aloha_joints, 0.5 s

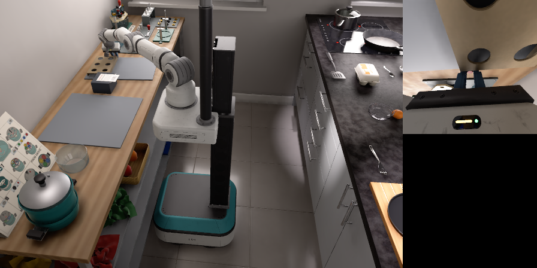R joints 44 84 26 -26 50 -125, 616 -641 26, 3 -50 -87, 100 7 -1, 15. Torso joints 598. Base. Camera -191 1341 1106, 9 -75 -66, -99 -11 -1
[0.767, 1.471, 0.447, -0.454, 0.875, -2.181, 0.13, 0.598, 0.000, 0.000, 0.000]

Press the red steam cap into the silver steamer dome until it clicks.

[0.691, 1.133, 0.931, -0.583, 0.850, -1.839, 0.00, 0.598, 0.000, 0.000, 0.000]
